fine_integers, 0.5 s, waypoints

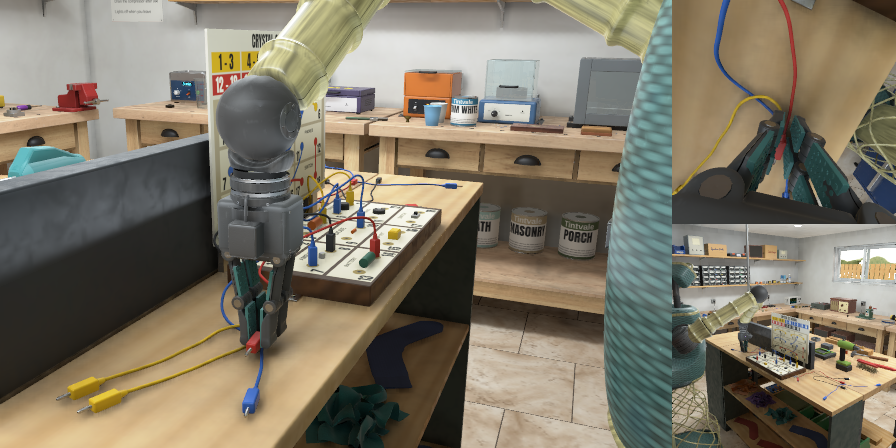R 516 192 909, 0 -1 -100, -94 -33 0, 11. Base. Camera 52 684 1219, 57 -77 -27, -80 -60 2
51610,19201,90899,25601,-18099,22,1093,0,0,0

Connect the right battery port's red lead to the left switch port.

51922,17613,94285,28418,-12299,1398,0,2,0,2
